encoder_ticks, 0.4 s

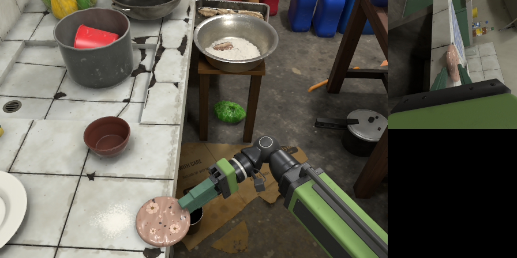R joints 56 14 78 -92 0, 552 -293 9, 79 58 -21, 17 13 98, 32. Torso joints 303. Camera 494 174 817, 5 -67 -74, -100 -6 -1
2682,14,2933,1001,2043,32,303

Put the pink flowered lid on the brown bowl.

2678,12,2934,1011,2045,0,303
